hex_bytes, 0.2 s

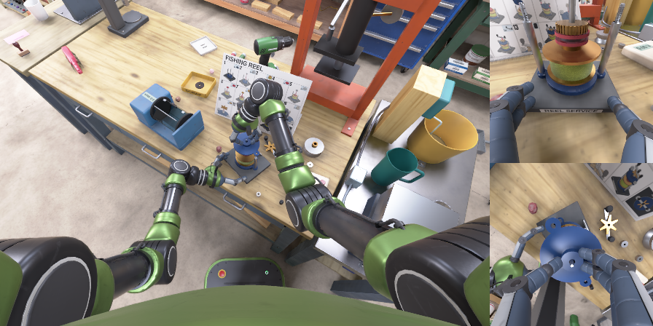R 5 733 474, 4 100 2, 94 -5 33, 23, tips 0 -20 144, 12 19 146, -12 20 146. L -44 868 432, 68 45 58, 62 8 -78, 109, tips 0 64 145, 12 -63 147, -12 -62 146. Base. Camera 1802, 0 89 46, 100 0 0

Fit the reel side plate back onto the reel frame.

7FE7FE84F800800800F05800800800800800800800800800800800800800800800221800800800800800800800800800800800800
